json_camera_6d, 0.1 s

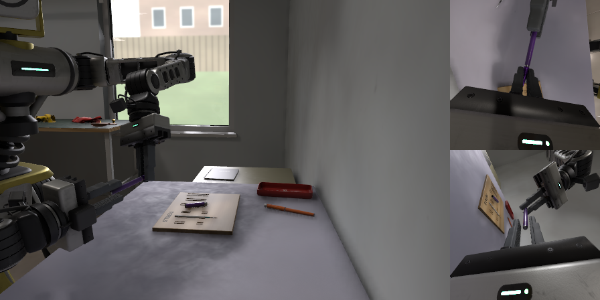R -210 79 629, 51 -26 82, -2 -96 -29, 19. L -166 54 700, 9 97 -22, -81 20 56, 9. Base. Camera 334, 0 -98 -19
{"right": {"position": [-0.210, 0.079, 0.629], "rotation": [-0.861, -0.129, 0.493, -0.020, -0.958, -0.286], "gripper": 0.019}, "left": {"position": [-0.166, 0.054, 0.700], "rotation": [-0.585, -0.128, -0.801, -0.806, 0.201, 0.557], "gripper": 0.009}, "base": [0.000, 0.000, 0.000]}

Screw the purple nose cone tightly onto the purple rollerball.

{"right": {"position": [-0.210, 0.079, 0.629], "rotation": [-0.860, -0.117, 0.497, -0.032, -0.959, -0.280], "gripper": 0.019}, "left": {"position": [-0.166, 0.054, 0.700], "rotation": [-0.585, -0.128, -0.801, -0.806, 0.201, 0.556], "gripper": 0.000}, "base": [0.000, 0.000, 0.000]}
